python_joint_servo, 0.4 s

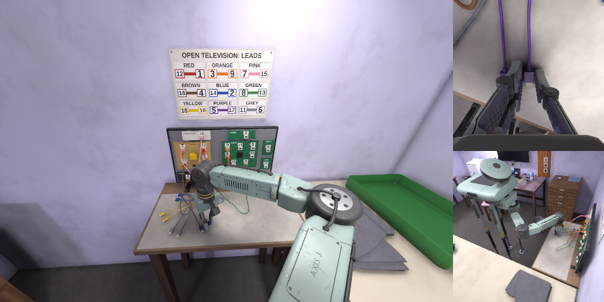R joints 51 101 -90 113 100 -85 32, 677 49 21, 0 1 -100, 50 -87 -1, 17. Torso joints 605. Base. Head -3 27. Camera 247 -5 565, 89 -5 -45, -5 -100 0
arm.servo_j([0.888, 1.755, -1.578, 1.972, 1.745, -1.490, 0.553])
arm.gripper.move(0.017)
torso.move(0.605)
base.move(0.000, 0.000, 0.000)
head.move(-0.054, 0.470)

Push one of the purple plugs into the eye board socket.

arm.servo_j([0.887, 1.754, -1.577, 1.969, 1.748, -1.493, 0.551])
arm.gripper.move(0.000)
